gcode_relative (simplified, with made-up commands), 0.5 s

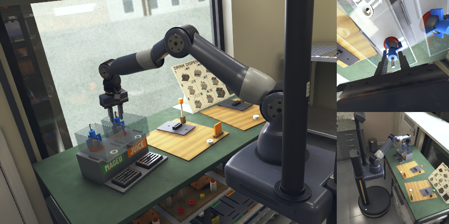R 679 254 192, 19 0 -98, 2 100 0, 32. Base. Camera -348 718 620, 75 -55 -37, -62 -77 -13

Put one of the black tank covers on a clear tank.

G91 G1 X-1.1 Y-33.5 Z70.5 A-0.1 B-0.5 C1.5 S71.7
